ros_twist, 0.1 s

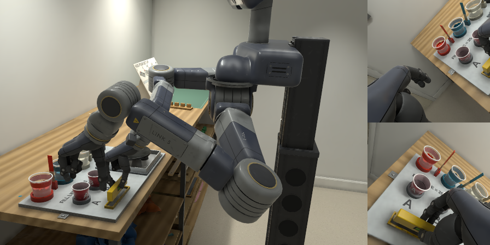R 400 218 61, -1 5 -100, 100 -4 -1, 12, tips 15 29 125, 24 55 126, 6 57 125, -10 43 56, -22 42 51. L 380 423 172, 0 0 -100, -97 25 0, 84, tips 15 3 124, 24 -96 126, 6 -96 125, -10 -40 66, -21 -39 59. Base. Camera 6 1075 538, 21 -93 -29, -97 -23 4

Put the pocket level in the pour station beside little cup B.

right_twist: {linear: {x: -0.001, y: -0.005, z: -0.029}, angular: {x: 0.04, y: 0.00, z: -0.02}}
right_gripper: {position: 0.000}
right_thumb: {thumb_x: 0.000, thumb_y: 0.000, thumb_z: 0.000}
right_index: {index_x: 0.000, index_y: 0.000, index_z: 0.000}
right_middle: {middle_x: 0.000, middle_y: 0.000, middle_z: 0.000}
right_ring: {ring_x: 0.000, ring_y: 0.000, ring_z: 0.000}
right_little: {little_x: 0.000, little_y: 0.000, little_z: 0.000}
left_twist: {linear: {x: 0.000, y: 0.000, z: 0.000}, angular: {x: 0.00, y: 0.00, z: 0.00}}
left_gripper: {position: 0.083}
left_thumb: {thumb_x: 0.000, thumb_y: 0.000, thumb_z: 0.000}
left_index: {index_x: 0.000, index_y: 0.000, index_z: 0.000}
left_middle: {middle_x: 0.000, middle_y: 0.000, middle_z: 0.000}
left_ring: {ring_x: 0.000, ring_y: 0.000, ring_z: 0.000}
left_little: {little_x: 0.000, little_y: 0.000, little_z: 0.000}
cmd_vel: {linear: {x: 0.000, y: 0.000}, angular: {z: 0.00}}
